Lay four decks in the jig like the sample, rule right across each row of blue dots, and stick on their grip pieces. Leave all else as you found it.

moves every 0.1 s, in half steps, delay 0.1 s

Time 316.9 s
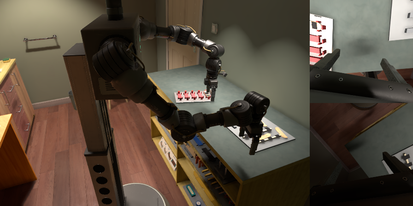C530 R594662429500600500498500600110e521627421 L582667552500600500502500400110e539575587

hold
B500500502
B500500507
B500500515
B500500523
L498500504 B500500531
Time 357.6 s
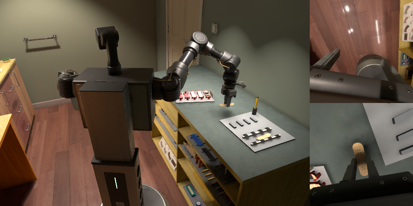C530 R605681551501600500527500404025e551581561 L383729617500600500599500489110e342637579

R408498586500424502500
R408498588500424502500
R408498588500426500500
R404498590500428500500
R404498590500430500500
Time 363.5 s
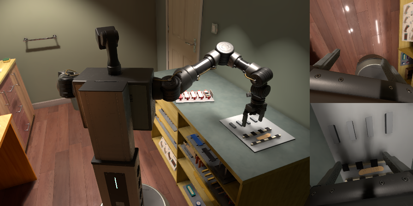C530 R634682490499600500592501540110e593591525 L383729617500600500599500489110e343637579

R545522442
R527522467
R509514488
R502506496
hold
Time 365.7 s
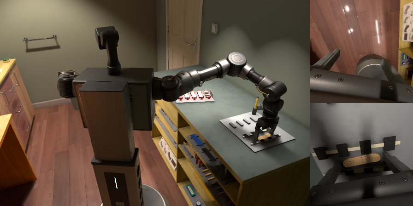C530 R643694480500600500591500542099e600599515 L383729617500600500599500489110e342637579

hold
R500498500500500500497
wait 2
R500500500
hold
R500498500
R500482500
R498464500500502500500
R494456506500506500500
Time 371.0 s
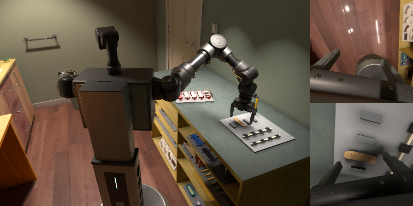C530 R621686512500600500580500440110e578582541 L383729617500600500599500489110e342637579

R500492500500426500500
R500492500500428500460e496504506
R500492500500428500460
R500492500500432500471
R500492498500442500500
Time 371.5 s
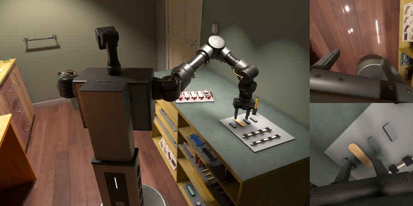C530 R621684512500600500600500494045e578583543 L383729617500600500599500489110e342637579

R500494500500452502500
R500496500500464500500
R500500500500474500500
R500506500500480500500
R500510500500484500500
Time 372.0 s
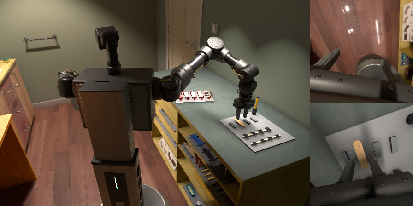C530 R621684512500600500596500528038e577585545 L383729617500600500599500489110e342637579

hold
hold
hold
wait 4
R498512500
R498524500
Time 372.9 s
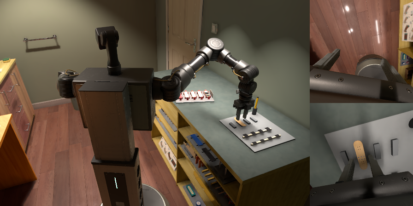C530 R621685512500600500594500533038e577587545 L383729617500600500599500489110e342637579

R500530500
R500526500
R500518498
R500512498
R500506500
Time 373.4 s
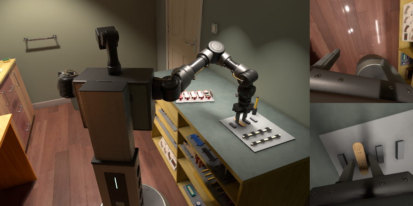C530 R621691512500600500594500533038e579591545 L383729617500600500599500489110e342637579

R500504500
hold
hold
R500500500500500500486
hold
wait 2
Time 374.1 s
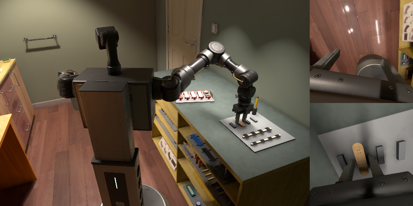C530 R621692512500600500594500533035e579592545 L383729617500600500599500489110e342637579

hold
R500498500500500500497
hold
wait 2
R496482502
R492464506
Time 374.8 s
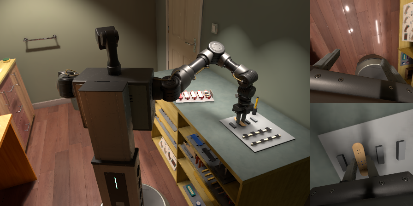C530 R621692512500600500594500533025e579592545 L383729617500600500599500489110e342637579

R483452517
R471454529500502500500
R458462544500504500500
R448472554500506500500e439468535
R435482569500506502500
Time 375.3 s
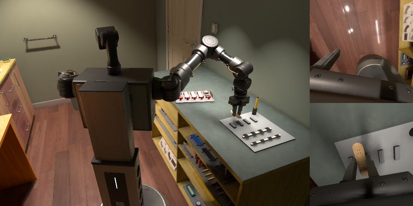C530 R614681519501600500595500532025e571584550 L383729617500600500599500489110e342637579

R424490581500508502500
R414496592500510500500
R410500596500510500500
R408500598500510500500
R408500598500512500500
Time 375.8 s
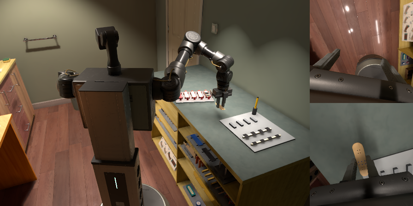C530 R594679541500600500597500524025e548580563 L383729617500600500599500489110e342638579

R406500598500512500500e391492525
R406500600500512502500
R408500600502512502500
R408500598500512500500
R408500600500510500500
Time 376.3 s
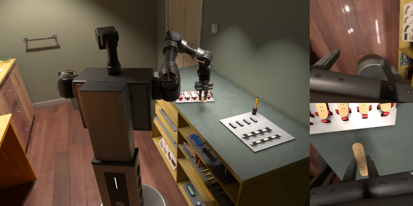C530 R571680567500600500599500514025e520579569 L383729617500600500599500489110e343637579

R408500598500510500500
R406502598502510500500
R408504596502510500500e440502493
R416508592502508502500
R427514579500508502500
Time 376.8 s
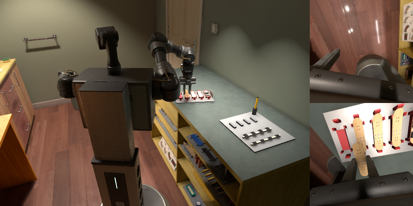C530 R548680592500600500600500505025e499581569 L383729617500600500599500489110e343637579

R448522554
R471526531
R489518515502500500500
hold
hold
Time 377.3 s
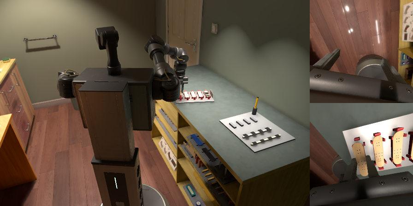C530 R538685602500600500600500503025e494585570 L383729617500600500599500489110e342638579

hold
hold
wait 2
R502510498
R502522498500502500500
R500528498
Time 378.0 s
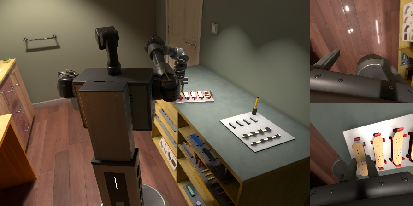C530 R538685602500600500600500503025e494585570 L383729617500600500599500489110e342638579

R500524500
R500516500
R500512500
hold
R500504500500500500511
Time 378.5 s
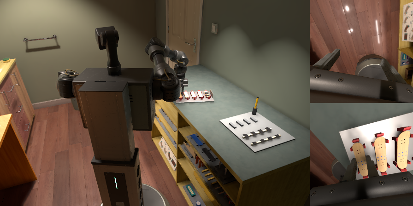C530 R538691602500600500600500502025e495589571 L383729617500600500599500489110e342638579

hold
hold
hold
hold
hold
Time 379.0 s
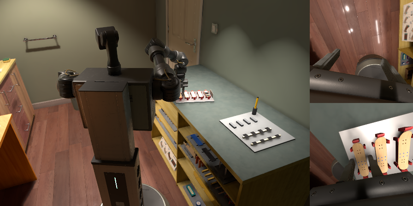C530 R538691602500600500600500502036e495589571 L383729617500600500599500489110e342638579

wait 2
R502482498
R502460498
R502434498
R502420498
R510416494e503440478
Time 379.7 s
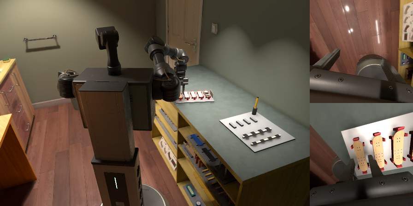C530 R538682602500600500600500502036e494582569 L383729617500600500599500489110e342638579

R518422489
R529432485
R539442480
R549454474
R559464467
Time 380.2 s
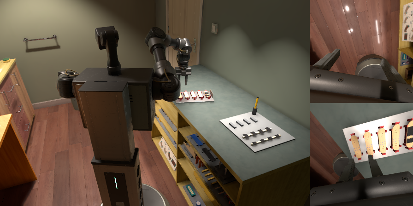C530 R544665599500600500600500502036e497572565 L383729617500600500599500489110e343637579

R566476463
R574486461
R590492452
R604496443e576494499
R611498439e588494496
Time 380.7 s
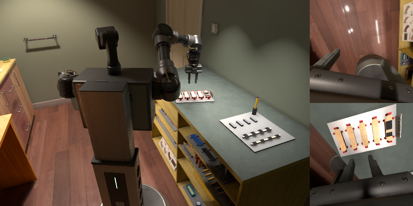C530 R561660589500600500600500502036e508568564 L383729617500600500599500489110e342637579

R615498437e594496492
R615498437
R613498437
R615498437
R615498437
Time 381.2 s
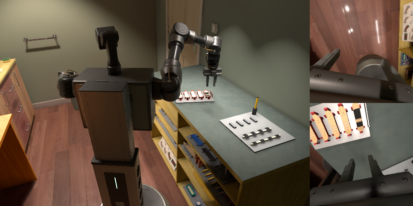C530 R590659573499600500600501502036e533568562 L383729617500600500599500489110e342637579

R615498437
R615498437
R615498437
R615496437e605510433
R615496437e603512423
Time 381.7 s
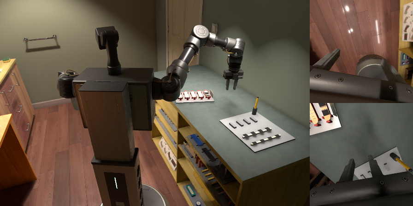C530 R619659557499600500600501502036e559571552 L383729617500600500599500489110e342637579

R615498437
R608502441
R600504446
R574506461
R547508474
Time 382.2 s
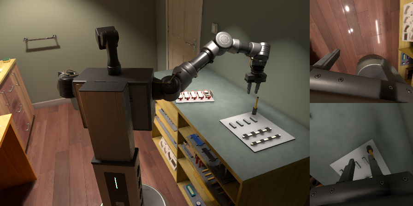C530 R647658542499600500600501502036e585577529 L383729617500600500599500489110e342637579

R522506489
hold
hold
hold
hold
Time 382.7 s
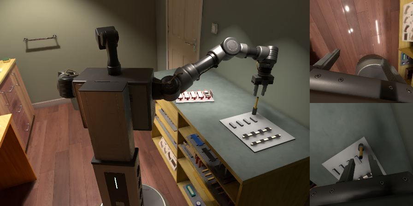C530 R653660538500600500600500502036e591581523 L383729617500600500599500489110e342637579

hold
hold
R498514500
R498534500
R498562500
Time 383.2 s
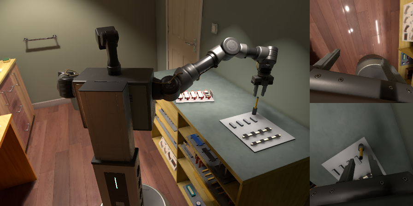C530 R653663538500600500600500502036e591582524 L383729617500600500599500489110e342637579

R500580502
R500578500
R500560500
R500536500
R500520500
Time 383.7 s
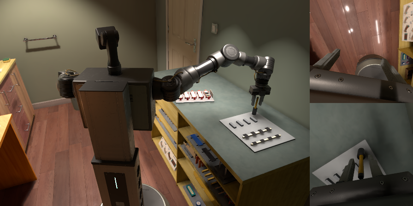C530 R653679538500600500600500502036e592592528 L383729617500600500599500489110e342637579

hold
hold
hold
R498498498500500500472
hold
R500500500
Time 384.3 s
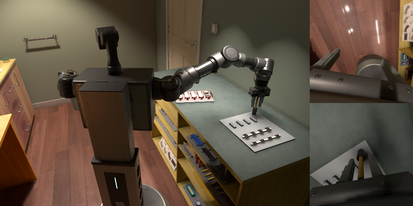C530 R653680538500600500600500502036e592593528 L383729617500600500599500489110e342637579

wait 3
R500500500500500500497
R500500500500500500497
R500500500500500500497
R500500500500500500497
hold
R500498498
R500482498
R500464500
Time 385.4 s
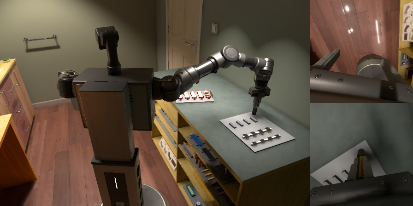C530 R653680538500600500600500502010e592593528 L383729617500600500599500489110e342637579

R498442500
R496432502
R490444508
R479466519
R456484538
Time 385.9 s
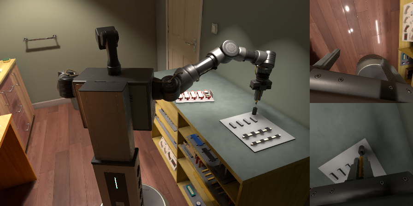C530 R652666539500600500600500502010e589583528 L383729617500600500599500489110e342637579

R433492559
R413496574
R404500582e415474580
R402502582
R404502582
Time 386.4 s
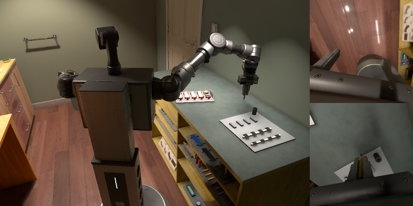C530 R636665554500600500600500502010e575578543 L383729617500600500599500489110e342637579

R406504582
R404504584
R404502584
R404500582
R404502582
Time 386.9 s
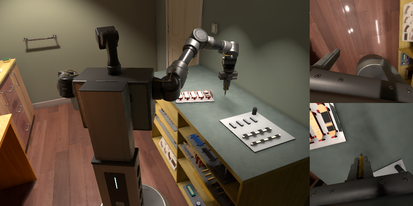C530 R611666575500600500600500502010e554576558 L383729617500600500599500489110e343637579

R404504582
R411510578
R419516570
R432524557e461510516
R450530542
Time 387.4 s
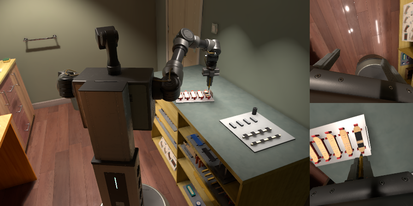C530 R588668596500600500600500502010e537577565 L383729617500600500599500489110e343637579

R469532527
R485532515
R494520506
R498508500
hold
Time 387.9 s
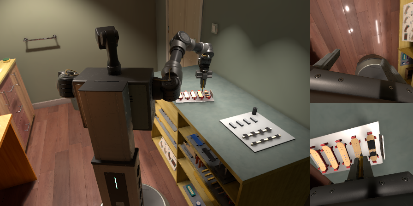C530 R580675602500600500600500502010e533581568 L383729617500600500599500489110e343637579

R500500498
hold
hold
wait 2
R500502500
R500508500
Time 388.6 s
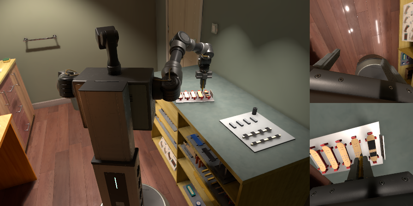C530 R580676602500600500600500502010e533581568 L383729617500600500599500489110e343637579

R500512500
R498512498
R492506498
R484504499
R480504499
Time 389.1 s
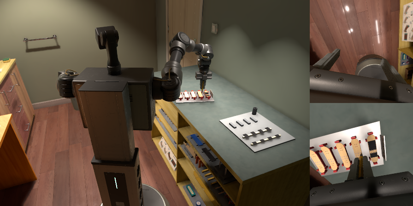C530 R580677602500600500600500502010e532582569 L383729617500600500599500489110e343637579

R476504499
R474504499
R474502499
R482498501
R494494500
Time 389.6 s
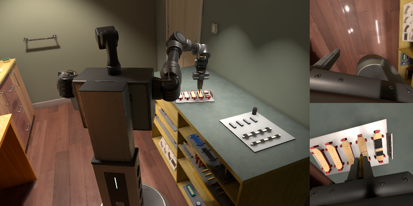C530 R574677602500600500600500502010e527581569 L383729617500600500599500489110e343637579

R504494494
R505498484
R503504486
R502508494
R508506500
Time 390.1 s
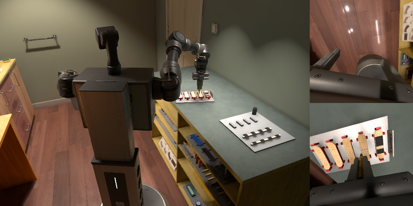C530 R574677600500600500600500502010e526580569 L383729617500600500599500489110e343637579

R516504499
R522504499
R526504499
R526504501
R526502501
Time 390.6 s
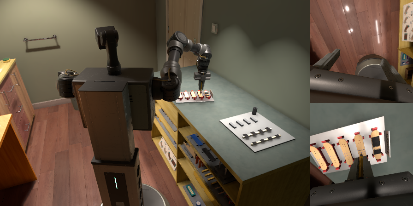C530 R578677600499600500600501502010e531581569 L383729617500600500599500489110e343637579

R518498501
R506494502
R488490503
R472488503
R450490506
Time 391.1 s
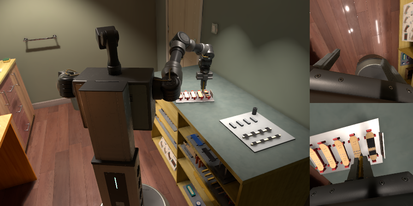C530 R580677600499600500600501502010e532581568 L383729617500600500599500489110e343637579

R438494507
R444498506
R462500504e468492499
R482502503e486496499
R494502500e496496498
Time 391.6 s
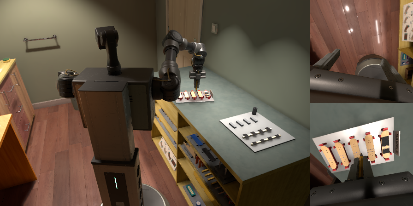C530 R568675602500600500600500502010e521579569 L383729617500600500599500489110e343637579

hold
hold
hold
hold
hold
R502504500
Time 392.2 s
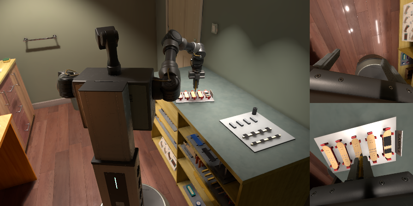C530 R567675602500600500600500502010e520578569 L383729617500600500599500489110e342637579

R502508500
R500512500
R498510500
R492506498
R484504499
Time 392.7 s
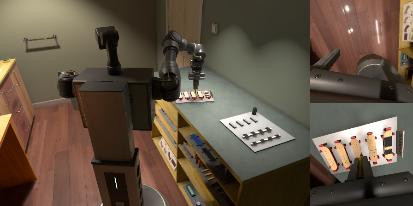C530 R567677602500600500600500502010e521580570 L383729617500600500599500489110e343637579

R478504499
R474504499
R474504499
R474502499
R482498501
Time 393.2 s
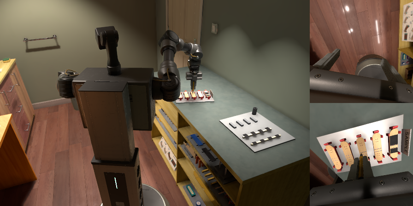C530 R562677602500600500600500502010e516579570 L383729617500600500599500489110e343637579

R492494498
R502494492
R505498484
R505504486
R504508492
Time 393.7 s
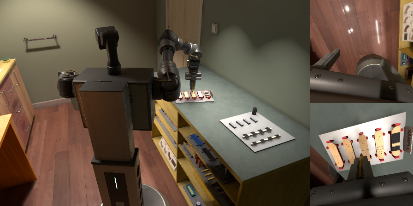C530 R561677600500600500600500502010e514578569 L383729617500600500599500489110e343637579

R508506500
R514504501
R522504501
R526504499
R526504499
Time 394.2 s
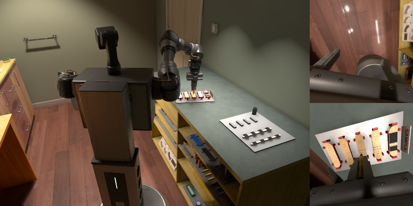C530 R565677599499600500600501502010e518579570 L383729617500600500599500489110e342637578

R524502501
R516498501
R506494502
R488490503
R472488503
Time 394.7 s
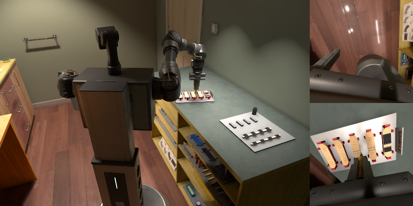C530 R567677600500600500600500502010e520579569 L383729617500600500599500489110e343637579

R450490506
R438494509
R444498506e456490496
R462502504e470492495
R482502501
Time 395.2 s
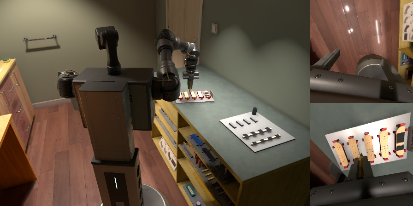C530 R556675601500600500600500502010e511577569 L383729617500600500599500489110e343637579

hold
R500500500
hold
hold
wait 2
R500504500
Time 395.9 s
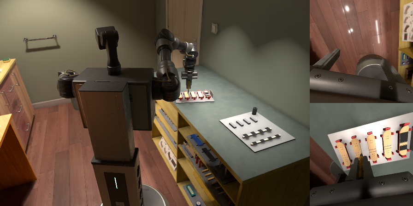C530 R554676602500600500600500502010e509577569 L383729617500600500599500489110e342637579

R500508502
R500510502
R500510500
R492508498
R484504499
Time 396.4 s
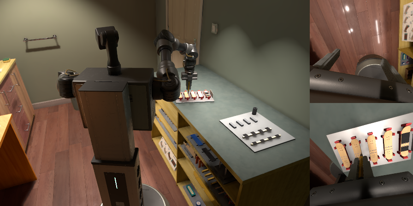C530 R554677602500600500600500502010e509578569 L383729617500600500599500489110e342637579

R478504499
R476504499
R474504499
R474502499
R482498501
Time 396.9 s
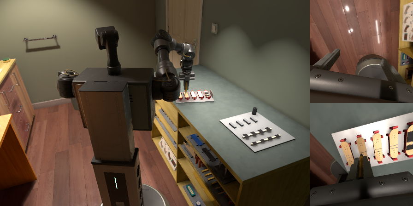C530 R549677602500600500600500502010e505578569 L383729617500600500599500489110e343637579

R492494500
R502494492
R505498484
R505504486
R504508494
